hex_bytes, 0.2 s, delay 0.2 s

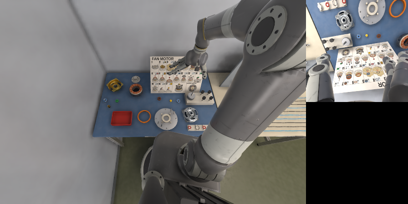R 229 571 503, 0 100 0, -98 0 21, 152, tips 0 -93 176, 30 122 159, 0 90 178, -30 122 159. Base. Camera 872, 0 88 47, 100 0 0

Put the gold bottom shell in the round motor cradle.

7F97FB7FF80080080000080080080080080080080080080080080080095E800800
